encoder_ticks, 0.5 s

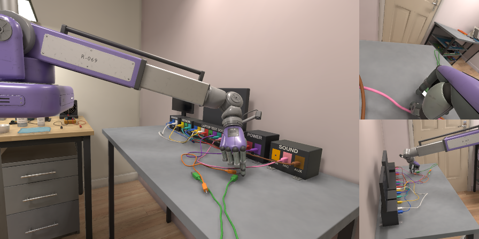R joints 13 76 194 -37 -84 127, 670 -262 20, 20 -11 -97, -62 -78 -4, 4, tips 15 32 122, 15 64 123, 6 36 87, -8 31 79, -19 32 71. Torso joints 682. Base. Camera 285 -716 248, 35 93 -14, 94 -34 5
2193,2911,194,1632,1095,3492,4,15,32,122,15,64,123,6,36,87,-8,31,79,-19,32,71,682,0,0,2048

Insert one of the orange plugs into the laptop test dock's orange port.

2175,2899,170,1635,1095,3513,4,15,32,122,15,65,123,6,36,87,-8,31,78,-17,32,70,682,0,0,2048
